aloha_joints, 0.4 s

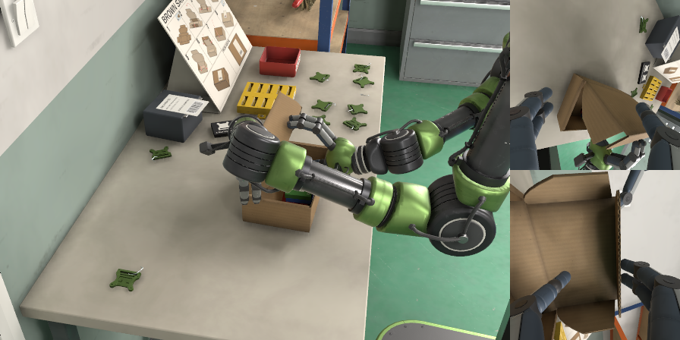R joints -48 -19 102 -64 -47 76, 483 -27 146, 96 4 27, -27 -1 96, 70, tips 0 -44 145, 12 43 146, -12 43 147. L joints 8 4 108 68 -85 116, 533 112 163, 17 -49 -86, 33 -79 52, 120, tips 0 69 146, 12 -68 146, -12 -68 146. Torso joints 678. Base. Camera 237 1024 868, 24 -77 -60, -96 -29 -1
[0.141, 0.066, 1.879, 1.180, -1.489, 2.029, 0.95, 0.000, 0.069, 0.146, 0.012, -0.068, 0.146, -0.012, -0.068, 0.146, -0.836, -0.328, 1.775, -1.110, -0.823, 1.335, 0.55, 0.000, -0.044, 0.145, 0.012, 0.043, 0.146, -0.012, 0.043, 0.147, 0.678, 0.000, 0.000, 0.000]

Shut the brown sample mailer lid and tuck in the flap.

[0.059, 0.052, 1.897, 1.149, -1.417, 2.061, 0.95, 0.000, 0.069, 0.146, 0.012, -0.069, 0.147, -0.012, -0.067, 0.147, -0.835, -0.327, 1.773, -1.109, -0.822, 1.336, 0.54, 0.000, -0.044, 0.145, 0.012, 0.040, 0.147, -0.012, 0.041, 0.146, 0.678, 0.000, 0.000, 0.000]
